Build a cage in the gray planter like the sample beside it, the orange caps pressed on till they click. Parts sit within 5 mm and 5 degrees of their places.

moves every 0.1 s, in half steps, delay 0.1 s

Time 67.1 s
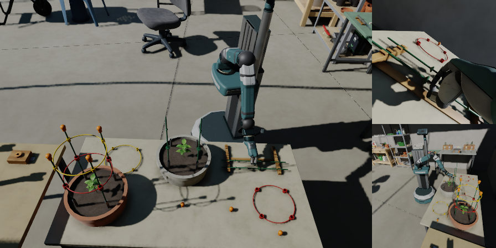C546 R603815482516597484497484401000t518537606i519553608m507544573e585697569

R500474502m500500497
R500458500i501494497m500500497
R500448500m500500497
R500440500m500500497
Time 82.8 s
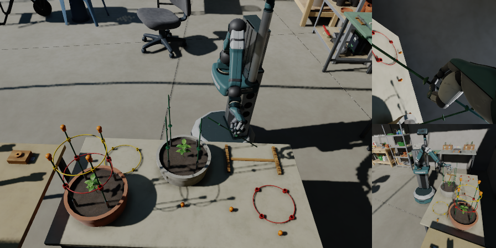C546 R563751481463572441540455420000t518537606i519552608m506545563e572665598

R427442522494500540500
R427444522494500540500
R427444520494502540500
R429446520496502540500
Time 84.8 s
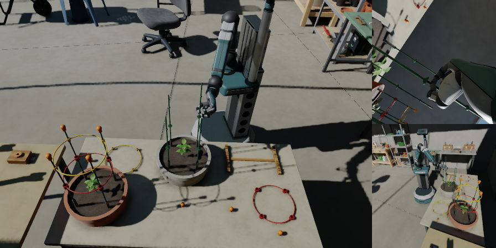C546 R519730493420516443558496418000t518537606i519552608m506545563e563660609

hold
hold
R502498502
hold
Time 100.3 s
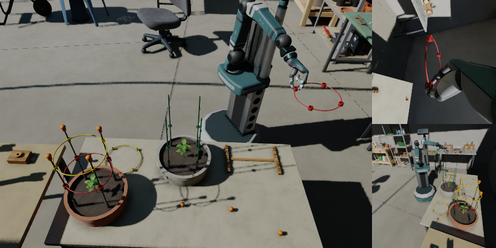C546 R641699516481579442581479446007t516532624i515563625m507545563e590652641

R540414574502486498500
R538418568500488498500
R531428560500488498500
R520454537
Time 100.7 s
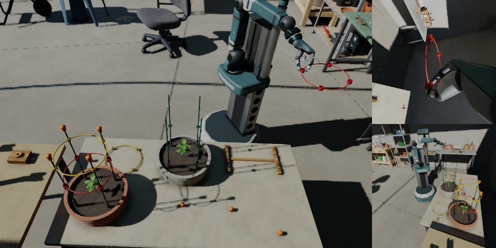C546 R648682531488580441586479453007t516532624i515563625m507545563e585652650

R511482515
hold
hold
R500500502500500498500
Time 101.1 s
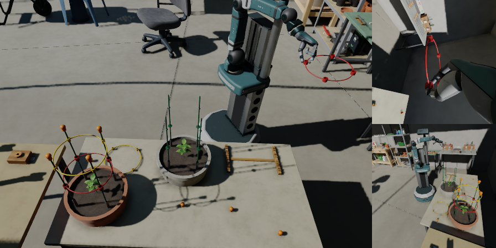C546 R651676536490580441587478456007t516532624i515563625m507545563e584652652

hold
Rt502511497 B502500499
R500498500 B508500497
B516500492
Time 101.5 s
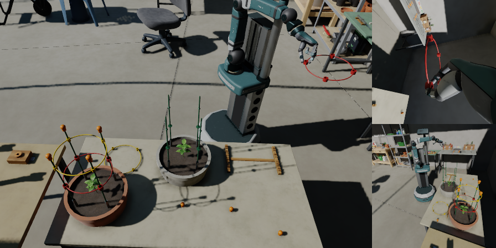C546 R651676536490580441587478456007t516532624i515563625m507545563e584652652

B526500486
B535499480
B543499476
B549498474
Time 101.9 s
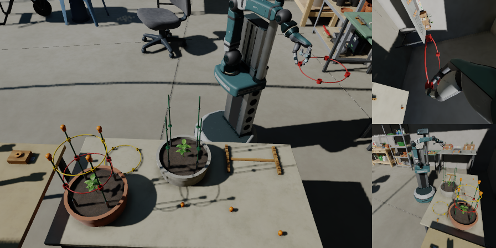C546 R640676531489580441586478453007t515532624i515563625m507545563e575652648

R500500500 B556498472
B562498470
B567498469
B571497467
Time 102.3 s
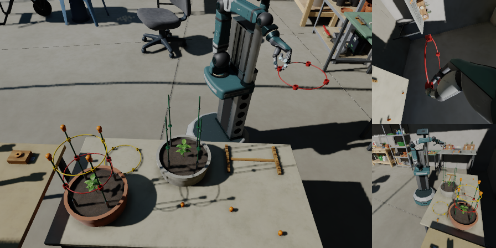C546 R610676519484580442582478447007t515532624i515563625m507545563e555652641

B573497466
B575497466
B575497467
R500498502500500500500 B574497467
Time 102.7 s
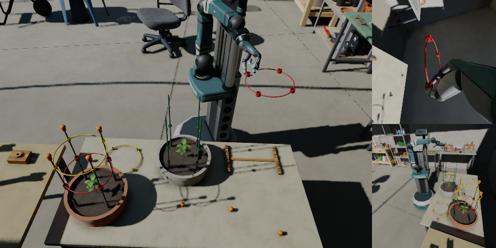C546 R570676507479580444576478439007t515532624i515563625m507545563e527652634

B572497469
B569497470
B564498472
B559498475
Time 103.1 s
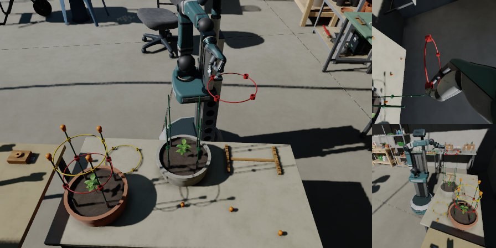C546 R528676500473580447570478432007t515532624i515563625m507545563e498652630

B553498478
B547499480
B539499484
B531499487
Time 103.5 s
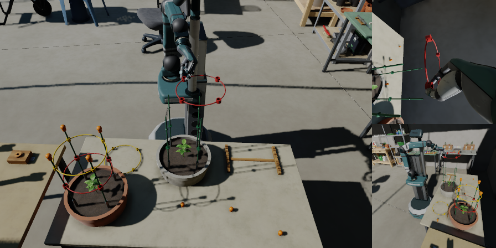C546 R497676497470580449565478428007t515532624i515563625m507545563e476652629

B522499490
R504500500 B513499496
hold
hold
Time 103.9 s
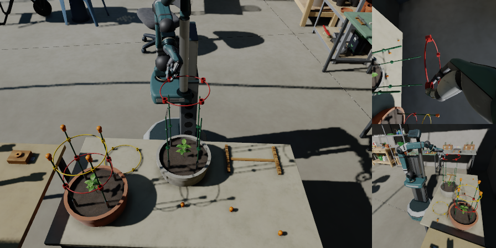C546 R484676496469580450563478426007t515532624i515563625m507545563e466652628

R502498502
hold
hold
hold
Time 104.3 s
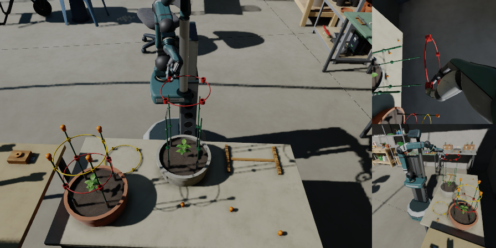C546 R484676496469580450564478426007t515532624i515563625m507545563e466652628

hold
R500506498500500500500 B500500500
R500518498502500500500
R500534498504500502500
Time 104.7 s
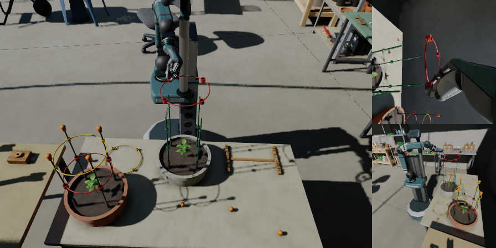C546 R484676496468580450563478426007t515532624i515563625m507545563e466652628

R500548498504498504500
R498554502502498504500
R496552508500496506500
R497538510498496504500
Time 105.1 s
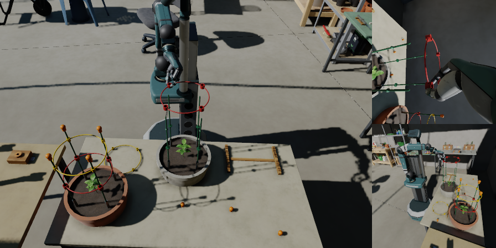C546 R484685495467581452565482426007t515532624i515563625m507545563e467652628

R498524508496498502500
R498512504
hold
hold
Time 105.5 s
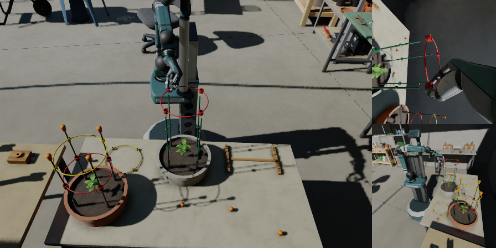C546 R483691497466579450566482427007t515532624i515563625m507545563e466652630

hold
R502500500500498500500
R502500500500498502500
R500500498502498502500
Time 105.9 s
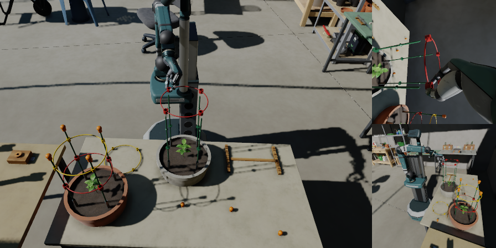C546 R483691497466579450566483427007t515532624i515563625m507545563e466652630

R500500498504500502500
R500502498504498502500
R500504498504498504500
R500506498504498504500
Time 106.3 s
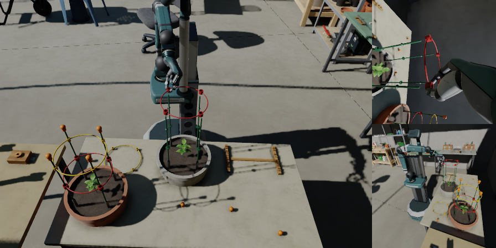C546 R483692497465580451567486427007t515532624i515563625m507545563e466652629

R500506498
R502506500502500502500
R500508500
R500508500
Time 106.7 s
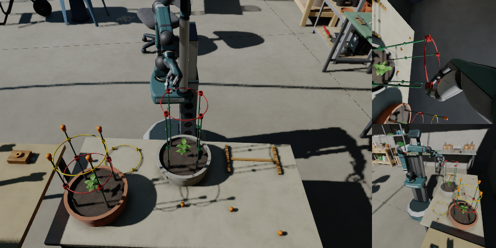C546 R483693496464580453568489428007t515532624i515563625m507545563e467652627

R498508500
R498506502
R498504502
R498504502
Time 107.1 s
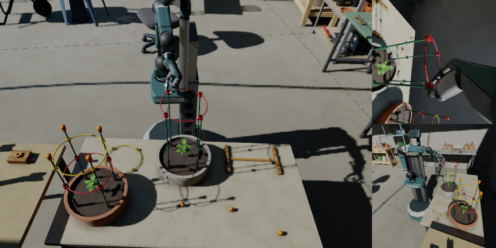C546 R482695496463580453568489428007t515532624i515563625m507545563e467652627

R498506502
R500512502
R500514502
R500516502
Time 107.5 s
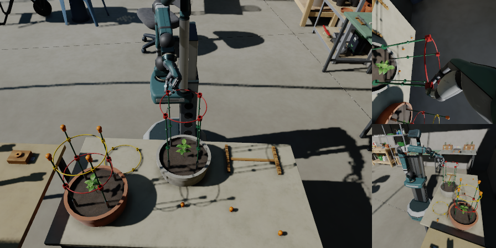C546 R482696496463580453568489428007t515532624i515563625m507545563e467652627

R500518502
R500514500
R502508500
R502504500
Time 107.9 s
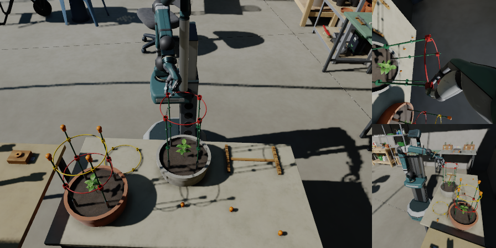C546 R482700497463580453568489428007t515532624i515563625m507545563e467652627

hold
hold
hold
R500504502
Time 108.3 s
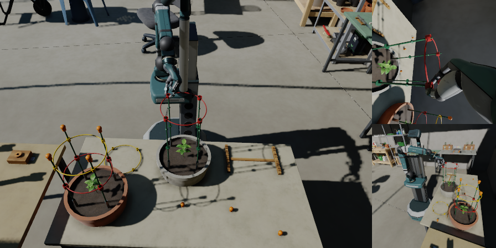C546 R482700496463580453568489428007t515532624i515563625m507545563e467652627

R502512502498500498500
R502526502496500498500
R504536500496500496500
R504544502496500496500
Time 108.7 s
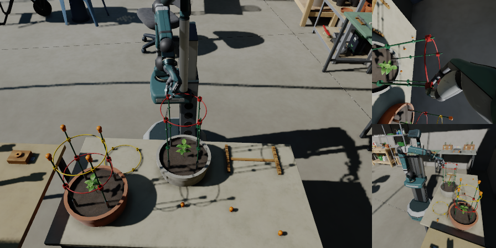C546 R482703497463580453568488428007t515532624i515563625m507545563e467652627

R504548502494500496500
R504548502
R502544500
R502544500
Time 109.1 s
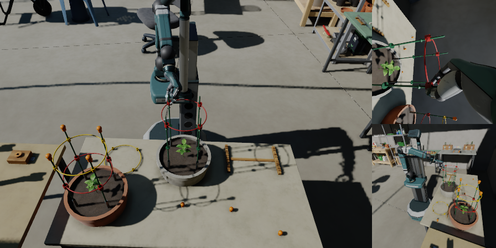C546 R483713497465579450568485428007t515532624i515563625m507545563e467652626

R500546500
R500552502
R500560502
R500574502
